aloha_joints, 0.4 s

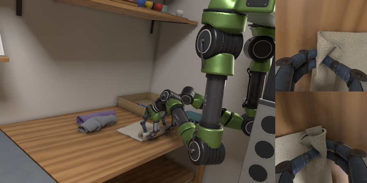R joints -31 -13 125 -25 -72 -147, 418 -78 34, 11 0 -99, -99 5 -11, 8, tips 0 -11 143, 12 13 146, -12 14 146. L joints -29 -14 126 -24 -72 -148, 418 87 34, 11 0 -99, 99 6 11, 6, tips 0 11 143, 12 -13 146, -12 -11 145. Torso joints 588. Base. Camera -292 1039 533, 63 -74 -23, -73 -67 13
[-0.514, -0.245, 2.194, -0.419, -1.249, -2.578, 0.04, 0.000, 0.011, 0.143, 0.012, -0.013, 0.146, -0.012, -0.011, 0.145, -0.539, -0.230, 2.182, -0.430, -1.261, -2.565, 0.06, 0.000, -0.011, 0.143, 0.012, 0.013, 0.146, -0.012, 0.014, 0.146, 0.588, 0.000, 0.000, 0.000]

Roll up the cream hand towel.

[-0.586, -0.346, 2.223, -0.541, -1.130, -2.449, 0.00, 0.000, -0.008, 0.133, 0.012, 0.005, 0.138, -0.012, 0.004, 0.138, -0.617, -0.327, 2.212, -0.555, -1.155, -2.440, 0.00, 0.000, 0.007, 0.133, 0.012, -0.005, 0.138, -0.012, -0.004, 0.138, 0.588, 0.000, 0.000, 0.000]
